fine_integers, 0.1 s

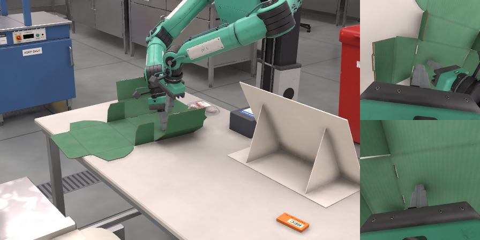R 553 162 16, -2 34 -94, 11 -93 -34, 0. L 574 238 123, 2 -22 -98, 9 -97 22, 0. Base. Camera 1316 1728 759, -43 -82 -38, -88 47 1
55266,16186,1601,-27914,-1567,67,0,57353,23838,12264,29205,1364,100,0,0,0,0

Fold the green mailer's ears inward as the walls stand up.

55103,16174,1023,-27938,-1563,145,0,62503,24308,11957,29211,1370,165,0,4,-2,1
